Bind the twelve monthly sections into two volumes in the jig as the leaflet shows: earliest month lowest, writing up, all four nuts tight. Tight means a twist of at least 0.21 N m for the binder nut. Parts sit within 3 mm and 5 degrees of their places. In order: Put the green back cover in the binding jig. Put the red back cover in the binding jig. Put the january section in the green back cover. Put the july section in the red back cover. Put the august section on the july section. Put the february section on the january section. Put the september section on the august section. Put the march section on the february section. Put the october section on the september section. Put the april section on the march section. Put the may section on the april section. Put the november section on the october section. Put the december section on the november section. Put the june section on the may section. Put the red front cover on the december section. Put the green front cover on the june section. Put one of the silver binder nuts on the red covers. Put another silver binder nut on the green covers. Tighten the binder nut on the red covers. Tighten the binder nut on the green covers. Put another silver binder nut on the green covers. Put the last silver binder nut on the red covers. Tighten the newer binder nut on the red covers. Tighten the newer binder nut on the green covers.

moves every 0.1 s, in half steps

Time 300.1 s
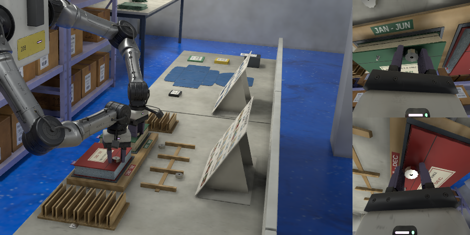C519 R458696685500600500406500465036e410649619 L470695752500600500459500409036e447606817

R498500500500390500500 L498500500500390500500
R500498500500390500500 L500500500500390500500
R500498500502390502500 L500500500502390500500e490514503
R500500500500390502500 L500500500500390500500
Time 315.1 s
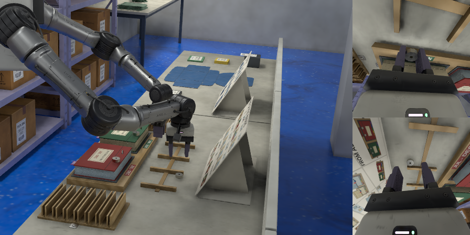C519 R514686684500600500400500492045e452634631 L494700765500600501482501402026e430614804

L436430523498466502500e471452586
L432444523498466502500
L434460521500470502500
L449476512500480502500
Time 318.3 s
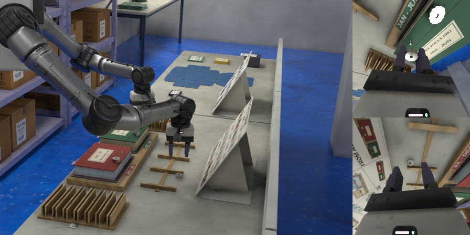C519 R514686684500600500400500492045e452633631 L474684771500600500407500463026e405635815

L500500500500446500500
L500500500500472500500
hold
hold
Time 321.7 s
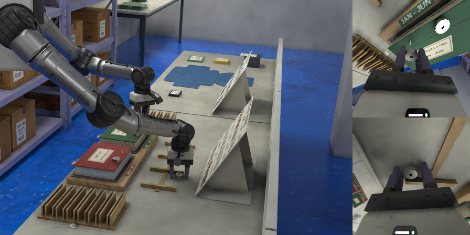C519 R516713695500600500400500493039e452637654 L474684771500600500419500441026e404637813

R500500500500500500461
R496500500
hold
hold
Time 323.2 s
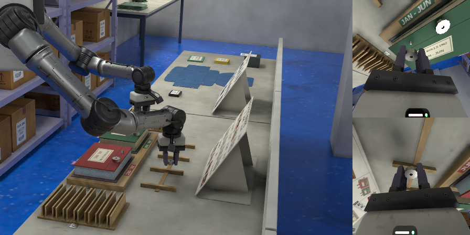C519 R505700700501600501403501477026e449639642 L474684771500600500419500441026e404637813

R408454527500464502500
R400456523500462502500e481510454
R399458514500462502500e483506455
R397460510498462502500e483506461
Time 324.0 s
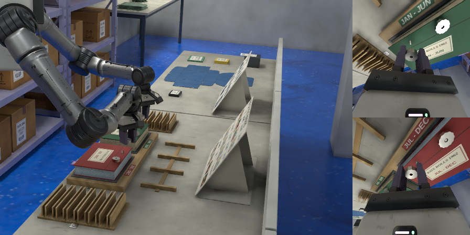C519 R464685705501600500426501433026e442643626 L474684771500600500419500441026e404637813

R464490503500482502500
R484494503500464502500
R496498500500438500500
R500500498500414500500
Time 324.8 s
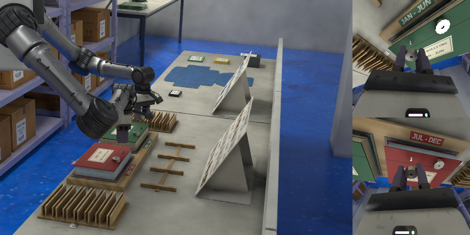C519 R461684704500600500529500404026e450634623 L474684771500600500419500441026e404637813

R502500498500394502500
R500500496500394502500
R502498498500392500500e528462498
R502498498500394500500
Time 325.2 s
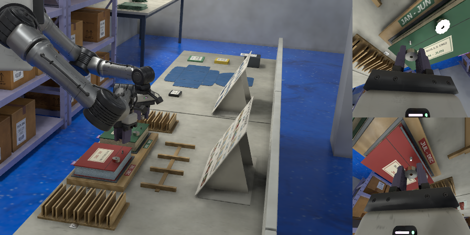C519 R461684704500600500588500453026e456626623 L474684771500600500419500441026e404637813

R502500500500394500500
R502500500500394500500
R502500500500392500500
R504498500500394500500e523464508
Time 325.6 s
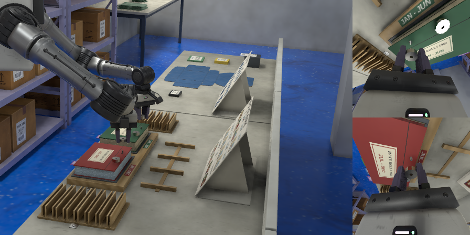C519 R462684704500600500595500530026e460620624 L474684771500600500419500441026e404637813

R504498502500394500500 L500500500
R502498502500394500500
R500500502500394502500
R502500502500394502500
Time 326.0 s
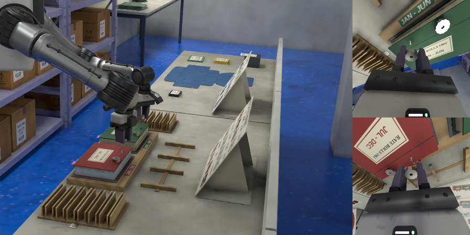C519 R462684704500600500546500589026e465613626 L474684771500600500419500441026e404637813

R502500502500392500500e519464513
R500500502500394500500
R500498502500394500500
R500500502500394500500
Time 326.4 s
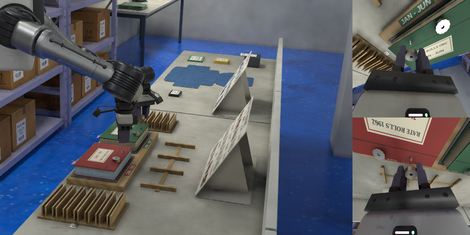C519 R462684705500600499479501598026e468606630 L474684771500600500419500441026e404637813

R500500502502392500500
R500500502502394500500
R498498502500398500500
R498498502500420500500
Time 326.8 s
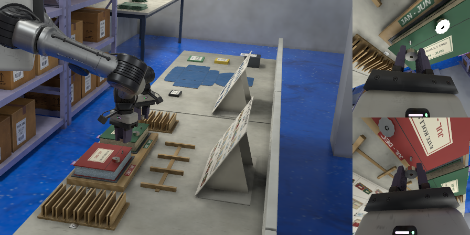C519 R462684705500600500412500548026e471600633 L474684771500600500419500441026e404637813

R500498500500446500500e509476513
R500500500500472500500
hold
hold
hold
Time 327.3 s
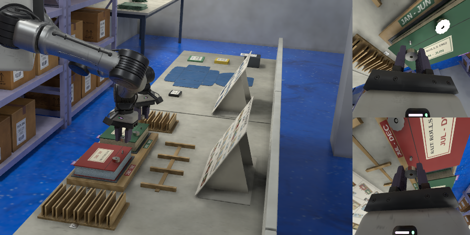C519 R462684705500600500405500531026e472597635 L474684771500600500419500441026e404637813

hold
R500506498 L500506502
R498514498 L500512504
R498526500 L500524504e498502500
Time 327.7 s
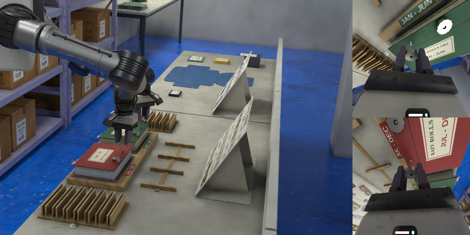C519 R462686705500600500405500531026e472598635 L474686771500600500419500441026e404638813

R498534502 L500532502e498504498
R500534500 L500532502e496506494
R500528498 L500528500e496506494
R500522498 L500522498
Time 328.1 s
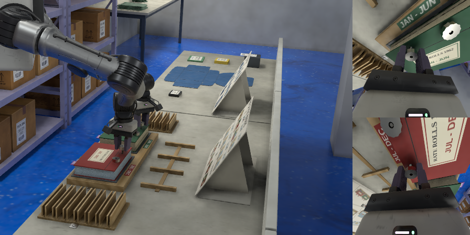C519 R462693705500600500405500531026e470602636 L474692771500600500419500441026e404639812

R500518500 L500516500
R500512502 L500512500
R500508502 L500510500
R500504502
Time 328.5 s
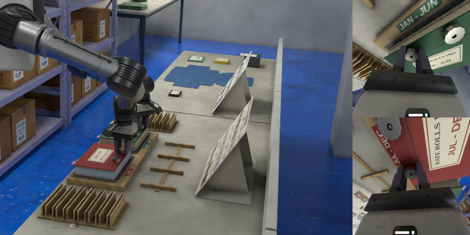C519 R462695705500600500405500531026e470604637 L474695771500600500419500441026e403640811

hold
hold
L500502500
hold
L500504500
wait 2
R500502500500530500500 L500504500500530500500
R502502500500564500500 L500504500500562500500
R502502498500590500500 L500504500500588500500
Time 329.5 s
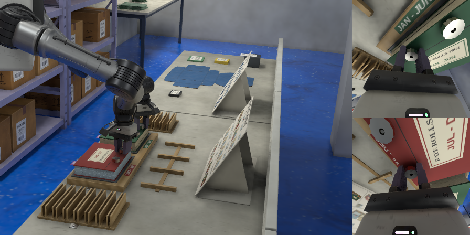C519 R462695705500600500411500545026e469606635 L474695771500600500411500454026e404638812

R502502498500604500500 L498504500500602500500e515472519
R502502498500608500500 L498504500500606500500
R502502496500610500500 L496504500500608500500
R502502496500610500500 L496504500500608500500
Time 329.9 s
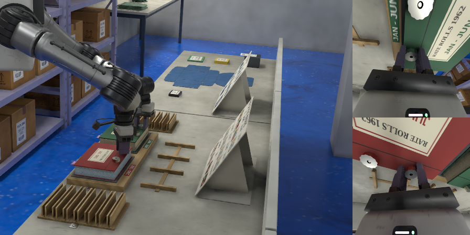C519 R462695705500600500475500597026e465613631 L474695771500600500406500535026e407633816

R502502494500610500500 L496504500500608500500e515474515
R502502494500610500500 L494504500500608500500
R500502494500612500500 L494504502500610502500
R498502494500612500500e479530488 L494504502500610502500
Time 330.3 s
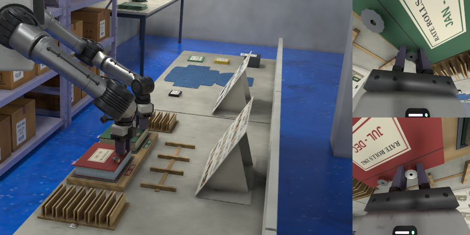C519 R462695704500600500553500585026e461621627 L475695771501600500459500591026e410628818

R498502494500610500500 L494504502500608502500
R496502494500610500500 L494504504500608502500e513474509
R496502494500610502500 L494504504500608500500
R496502494500610502500 L494504504500608500500
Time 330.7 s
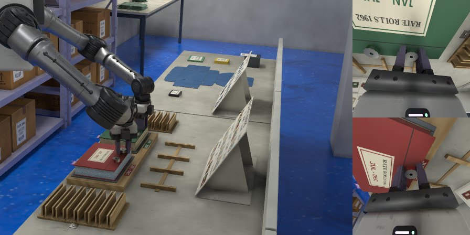C519 R462695704500600501598500521026e456627625 L474695771501600499537500593026e413623820

R494502494498610500500 L496504504500608500500
R494502496498612502500 L496504506502608502500e514476505
R494502496500610502500 L496504506502608500500
R494502496500610502500e470532498 L498504506502608500500
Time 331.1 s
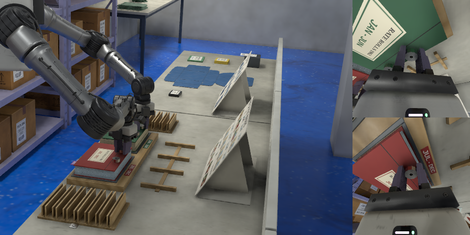C519 R462695704501600501583500444026e449635624 L474695771500600499592500539026e416618821

R494502498500610502500 L498504506502608500500
R494502498500610502500 L500504506502606500500
R494502498500610502500 L500504506502608500500e512478501
R494502500500610502500 L500504506502608498500
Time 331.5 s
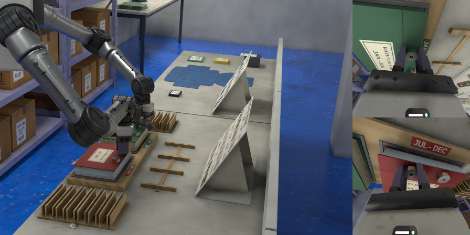C519 R461695705501600500516500401026e442642625 L474695771500600499592500462026e419614821

R496502500500610502500 L502504506500608498500
R496502500500610502500e461534511 L502504504500608500500
R498502500500610502500 L502504504500608498500
R498502502502610502500 L502504504500608498500e514480497
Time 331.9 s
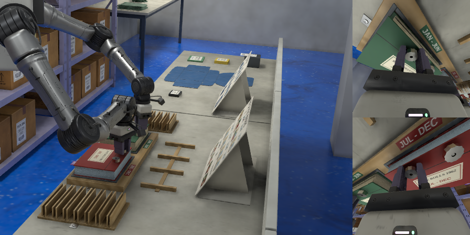C519 R461695705501600500440500420026e434650628 L474695771499600500537500407026e421611820

R498502502502610500500 L502504502500610498500
R500502502500610500500 L502504502500610498500
R500502502500606500510e454530527 L502504500500604498510
R500502502500584500500 L502504500500580500500
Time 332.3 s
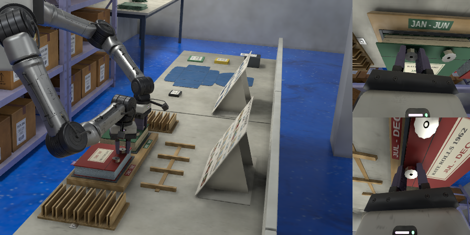C519 R462695705500600500401500487026e424657633 L474695771500600500461500408026e423607820

R500502500500556500500 L502504500500554500500
R500502500502528500500 L502504500500528498500
L502500500500510498500
R500502500500502500500 L500498500500502500500
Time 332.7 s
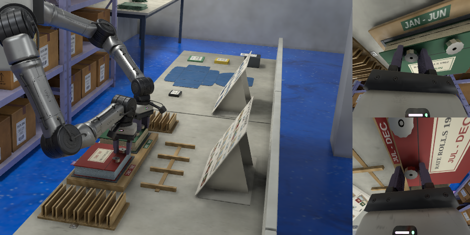C519 R461695705500600500401500513036e420659635 L474696771500600500439500421036e424606819

hold
hold
hold
R500500498500468500500 L500500502500468500500
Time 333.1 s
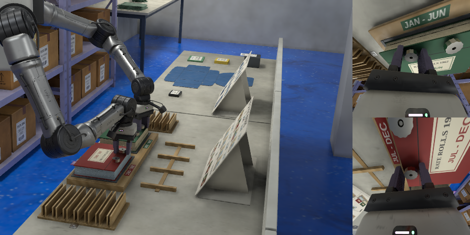C519 R461696705500600500401500511036e420659635 L474695771500600500440500420036e424606819

R500498498500434500500 L500500502500434500500
R502498496500410500500e546470469 L500500500500410500500e494510504
R500500498500398500500 L498500498500398500500
R500500498500392500500 L500500498500392500500
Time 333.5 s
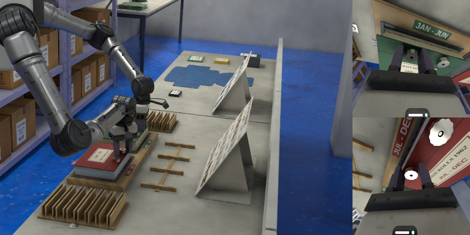C519 R462695704501600500416500445036e428654630 L474695771500600500505500400036e422608820

R498500500500390502500 L500500500500390500500
R500500500500390502500e550460480 L500500502500390500500e492514501
R502498500502390500500 L500500500500390500500
R502498498502390500500 L500500500500390500500
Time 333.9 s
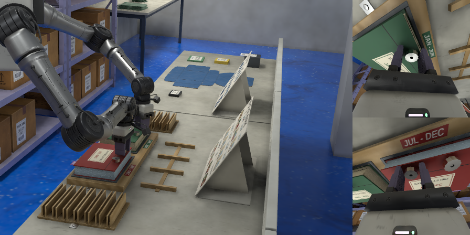C519 R462695704500600500473500404036e438646626 L474695772500600500569500428036e420612821

R498500500500390502500 L498500500500390500500
R498500500500390502500 L500500500502390500500
R502498500500390500500e538462495 L502500500500390500500e492516499
R502498500500390500500 L500500500500390500500
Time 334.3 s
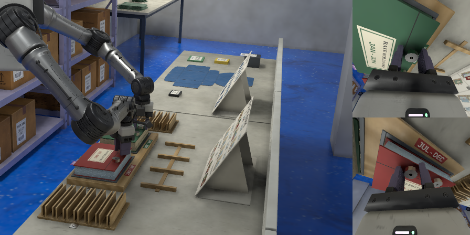C519 R462695704500600500560500420036e446638625 L474695772500600500599500511036e417616821

R500500500500390500500 L500500500500390500500
R498500500500392500500 L498500500500390500500
R500500500500390500500 L500500500500390500500
R502498500500390500500e532460506 L500500500500390500500e490516497
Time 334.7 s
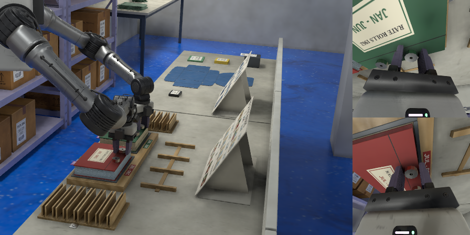C519 R461695704500600500599500489036e453631625 L474695772500600500560500580036e414621820

R500498500500390502500 L500500500500390500500
R500498500500390500500 L500498500500390500500
R500500500500390500500 L500500500500390500500
R500500500500390500500 L500500500500390500500
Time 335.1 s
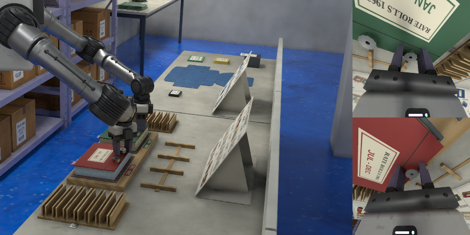C519 R461695704500600500576500565036e459624626 L474695772500600500482500598036e411625819

R502500500500390500500 L500500500500390500500e488520493
R500498502500392500500 L500500500500390500500
R500498502500390502500e525462516 L500500500500390500500
R500500500500390502500 L500502500500390500500
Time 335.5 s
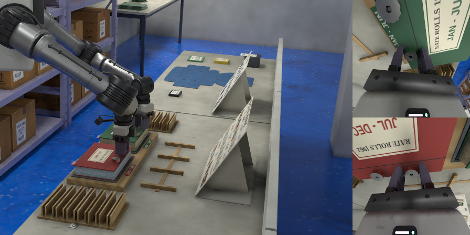C519 R461695705500600500515500599036e463616629 L474695772500600500422500563036e408630817

R500500498500390500500 L500500498500390500500
R500498500500390500500 L500500498500390500500e487524487
R500498500500396500464 L498500500500396500464
R500500500500418500500 L500500502502418500500
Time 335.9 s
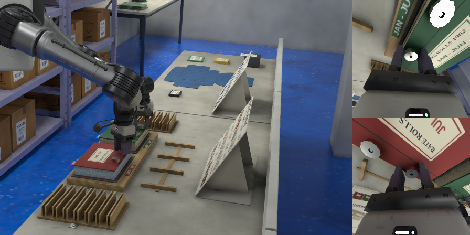C519 R462695704501600500433501574036e467609633 L474695772500600500402500480036e405636814

R498500500500450500500 L500500500500450500500
R500500500500504500500 L500500498500504500500
R502500500500554500500 L500500500500552500500
R502500500500586500500e489520487 L500498500500586500500e515474517
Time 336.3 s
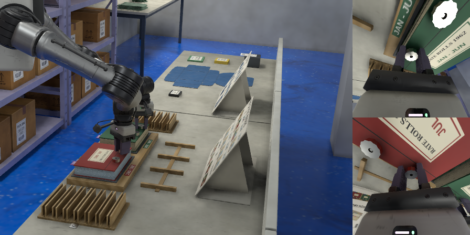C519 R461695704500600500443500582026e467610633 L474695772500600500400500492027e405637814

R502500500500602500500 L500498500500604500500
R502500498500610500500 L498500500500612500500
R502500498500610500500 L498500500500612500500
R500500498500610500500 L498500500500610500500e515470515
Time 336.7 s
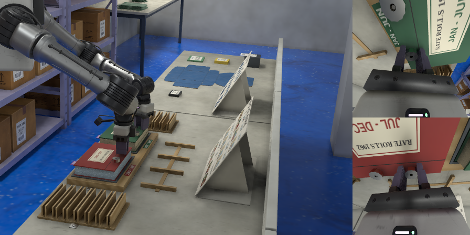C519 R462695705500600500520500598026e464616630 L474695772500600500426500567027e408631817

R500500498500610500500 L498498500500610500500
R500500498500612500500 L496498500500612500500
R500500496500610500500 L496500500500612500500
R498500496500610500500e477530488 L496500502500612502500
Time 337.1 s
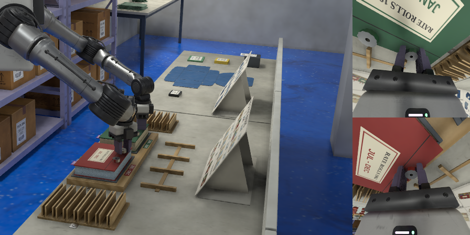C519 R462695705500600500585500553026e459624627 L474695771501600500498500600027e411626819

R498500496498610500500 L496500502500610502500
R498500496498610500500 L496500502500610502500e513472509
R498500496498612500500 L496498504500612500500
R496500496500612500500 L496498504500612500500
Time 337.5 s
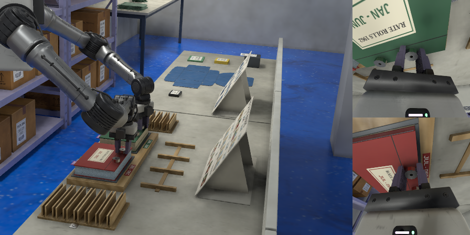C519 R462695705500600500596500473026e453631625 L474695771501600499572500570027e414621820

R496500496500610500500 L496500504502610500500
R496500496500610502500e472530496 L498500504502610502500e516474503
R496500496498610502500 L498500504502610500500
R496500496498610502500 L498500504502610500500
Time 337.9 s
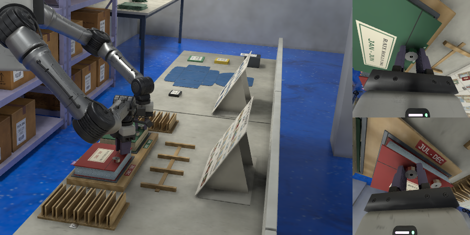C519 R462695705500600500546500411026e447638625 L474695771500600499600500496027e417616821

R496500498500610502500 L498500506502610500500
R496500498500608502500 L500500504500610500500e514476501
R496500498500610500500 L500500504500612500500
R496500498500610500500e461534509 L500500504500612500500
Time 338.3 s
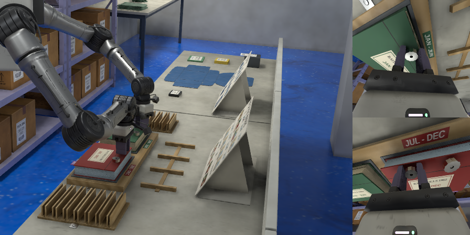C519 R462695705500600500467500406026e439646626 L474695771499600499565500424027e420612821

R496500498500610500500 L500500504500610498500
R498500498500610500500 L502500504500610498500
R498500500500610500500 L502498502500610500500
R498500500500610500500e452534522 L502500502500612500500e514478497
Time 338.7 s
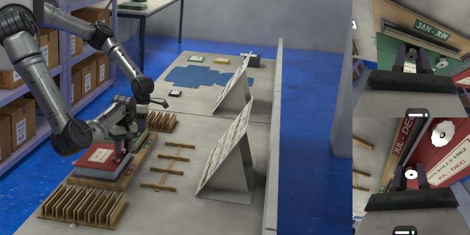C519 R462695704500600500409500459026e429653629 L474695771499600500490500401027e422609820

R498500500500604500510 L502500502500606498510
R498500500500582500500 L502498502500582498509
R498500500500556500500 L502498500500556500500
R498500500500528500500 L502498500500528500500
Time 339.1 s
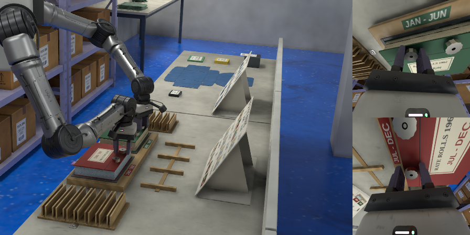C519 R461695704500600500401500512036e421659634 L474695771500600500440500420034e424606820

L500500500500510500500
hold
R500500500500500500500 L500500500
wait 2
L500500500
